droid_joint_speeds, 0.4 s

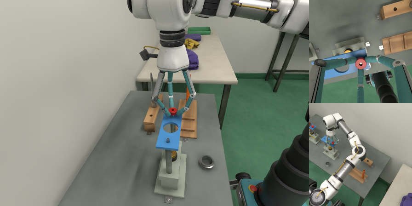R joints 105 13 -91 80 -79 93 25, 518 83 249, 0 0 -100, -74 -68 0, 22, tips 0 -17 199, 17 9 199, -14 8 199. Torso joints 327. Base. Camera 489 481 560, 17 -80 -57, -98 -16 -7

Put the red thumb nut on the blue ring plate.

[0.06, -0.01, -0.10, -0.01, 0.07, -0.06, 1.92, 0.96, 0.000, 0.000, 0.000, 0.000, 0.000, 0.000, 0.000, 0.000, 0.000, 0.002, 0.000, 0.000, 0.000]
